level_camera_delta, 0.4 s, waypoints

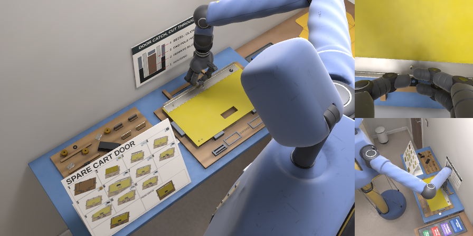R 111 1348 1164, 1 100 -1, -79 1 -61, 5, tips 0 -17 158, 15 7 159, -15 15 160. Base. Camera 1402, 0 81 58, 100 -1 0

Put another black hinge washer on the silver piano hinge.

R517511487501500501495t500502499i500500500m500496498 B500500500
